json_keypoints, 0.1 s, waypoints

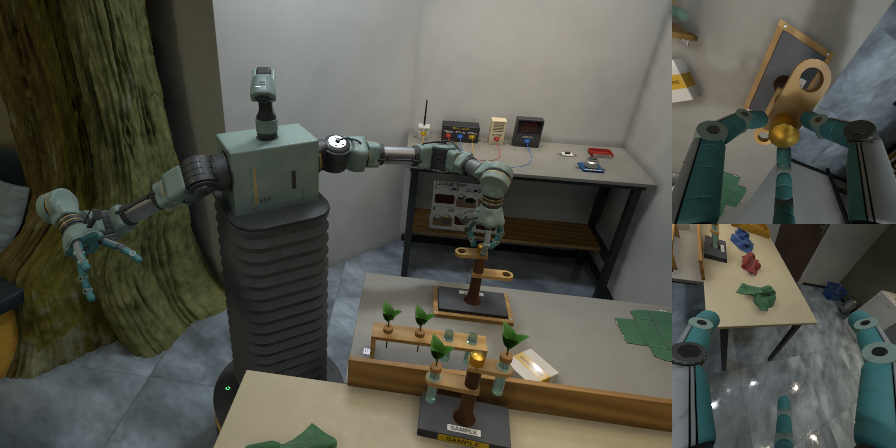R 287 -504 355, 83 33 -45, 34 -94 -6, 142, tips 0 -82 147, 71 41 147, -71 41 147. L 426 550 240, 0 0 -100, -92 -40 0, 42, tips 0 29 146, 25 -14 146, -25 -15 146. Base. Camera 1378 -423 1058, -78 38 -50, 43 90 2
{"right": {"points": [187.7, -544.6, 408.3, 259.3, -428.5, 359.7, 315.1, -580.4, 349.5], "thumb": [0.0, -81.8, 146.7], "index": [70.7, 40.8, 146.7], "middle": [-70.7, 40.8, 146.7]}, "left": {"points": [426.2, 549.6, 359.7, 397.4, 537.4, 239.8, 454.5, 562.2, 239.7], "thumb": [0.0, 29.2, 146.1], "index": [25.3, -14.3, 146.2], "middle": [-25.1, -14.6, 146.3]}, "base": [0.0, 0.0, 0.000]}

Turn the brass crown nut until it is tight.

{"right": {"points": [187.8, -545.0, 408.0, 259.5, -429.0, 359.5, 315.3, -580.8, 349.3]}, "left": {"points": [425.6, 549.8, 359.2, 398.6, 537.2, 239.2, 451.9, 563.1, 239.1], "thumb": [0.0, 26.8, 146.1], "index": [22.8, -12.8, 146.2], "middle": [-22.6, -13.1, 146.3]}, "base": [-0.3, 0.3, 0.000]}
